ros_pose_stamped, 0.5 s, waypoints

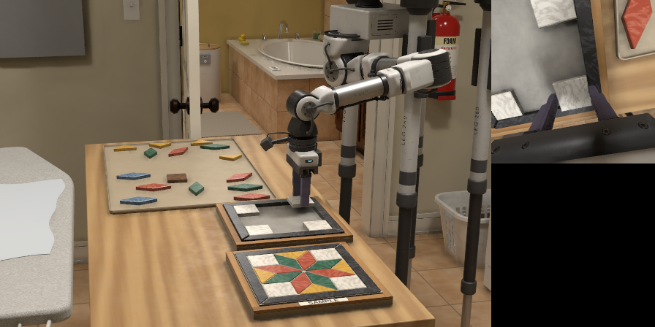R 579 344 46, 0 -1 -100, -23 -97 1, 53. Base. Camera 1436 1832 655, -41 -86 -29, -90 43 0
pose: {position: {x: 0.5791, y: 0.3438, z: 0.0457}, orientation: {x: 0.994, y: -0.113, z: 0.000, w: 0.006}}
gripper: {position: 0.0532}
base: {forward: 0.0000, left: 0.0000, turn_left: 0.000}

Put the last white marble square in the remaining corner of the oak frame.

pose: {position: {x: 0.5783, y: 0.3420, z: 0.0357}, orientation: {x: 0.994, y: -0.113, z: 0.000, w: 0.006}}
gripper: {position: 0.0472}
base: {forward: 0.0000, left: -0.0005, turn_left: 0.000}
